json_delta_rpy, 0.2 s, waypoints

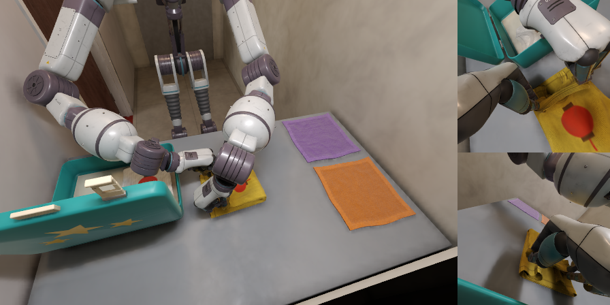R 639 -20 44, 0 34 -94, 6 94 34, 0, tips 22 46 154, 26 64 155, 9 56 79. L 775 -27 44, 0 35 -94, 6 94 35, 0, tips 21 -47 154, 25 -65 155, 9 -56 79. Base. Camera 1086 -107 690, -61 21 -76, 31 95 2

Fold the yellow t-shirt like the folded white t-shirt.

{"right": {"position": {"x": 0.3, "y": -2.2, "z": 1.3}, "rotation": {"roll": -3.6, "pitch": -0.2, "yaw": 0.0}, "thumb": {"thumb_x": 0.5, "thumb_y": 8.0, "thumb_z": -4.0}, "index": {"index_x": 0.5, "index_y": -5.5, "index_z": -3.5}, "middle": {"middle_x": 0.0, "middle_y": -0.5, "middle_z": 5.0}}, "left": {"position": {"x": 0.8, "y": -1.9, "z": 1.2}, "rotation": {"roll": -3.1, "pitch": -0.3, "yaw": 0.0}, "thumb": {"thumb_x": 1.5, "thumb_y": -9.0, "thumb_z": -4.5}, "index": {"index_x": 1.5, "index_y": 7.0, "index_z": -4.0}, "middle": {"middle_x": 0.0, "middle_y": 1.5, "middle_z": 6.0}}}
